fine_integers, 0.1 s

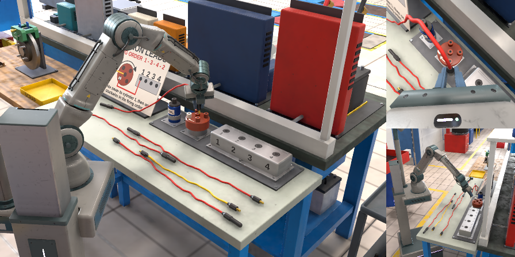R 483 -414 181, 51 2 -86, 18 -98 8, 17. Base. Camera -1117 -478 983, 87 5 -49, 6 -100 1
48276,-41359,18134,29820,3083,8298,1744,0,0,0

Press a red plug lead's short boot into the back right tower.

53109,-42911,17578,29382,1633,11462,45,27,-1,1
